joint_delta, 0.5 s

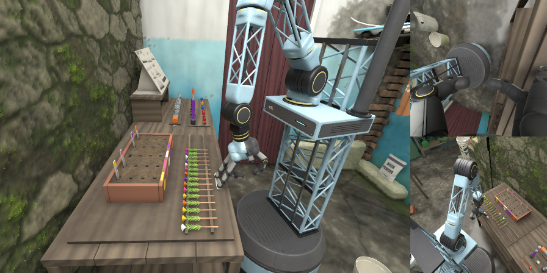R joints -12 37 9 134 10 24 24, 404 176 51, -28 7 -96, 93 -23 -29, 32, tips 0 -29 158, 30 123 159, 0 26 160, -30 124 158. Torso joints 550. Camera 812 753 553, -31 -84 -44, -94 33 4

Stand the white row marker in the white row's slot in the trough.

R457511503462493528517501t500500500i500504495m500500500r500499501
